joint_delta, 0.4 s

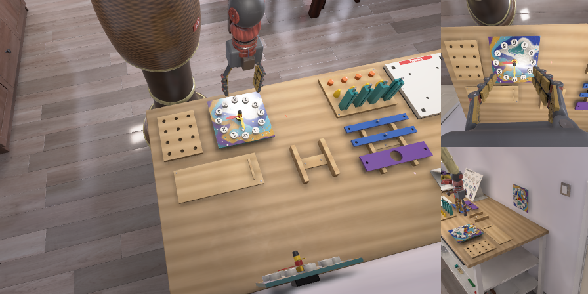R joints 31 19 40 93 0 27 24, 474 -270 203, 0 0 -100, 82 57 0, 88. Torso joints 414. Base. Camera 617 -806 884, -18 41 -89, 94 34 -3

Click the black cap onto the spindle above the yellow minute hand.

done
